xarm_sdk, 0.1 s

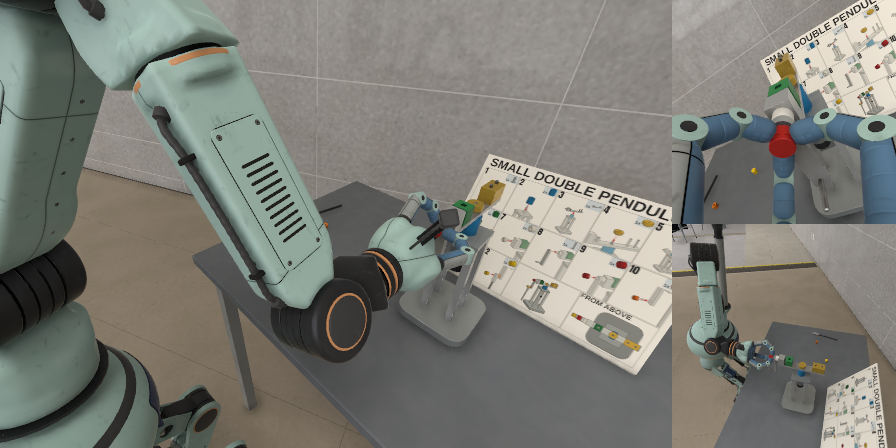R 428 -318 275, 100 1 -6, -5 -50 -86, 13, tips 0 -16 132, 12 7 130, -13 7 131. Base. Camera 38 -462 529, 61 56 -56, 69 -72 4
arm.set_servo_cartesian([428.2, -318.5, 275.2, -94.2, -30.0, -87.5])
arm.set_gripper_position(79)
arm.move_thumb(0.0, -15.5, 131.8)
arm.move_index(12.1, 6.8, 130.4)
arm.move_middle(-12.6, 7.0, 130.7)
base.move(0.0, 0.0, 0.0)

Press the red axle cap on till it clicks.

arm.set_servo_cartesian([431.0, -318.5, 275.2, -94.2, -30.0, -87.5])
arm.set_gripper_position(0)
arm.move_thumb(0.0, -3.5, 124.1)
arm.move_index(-1.9, -1.2, 120.4)
arm.move_middle(1.4, -1.4, 120.5)
base.move(0.2, 0.0, 0.0)
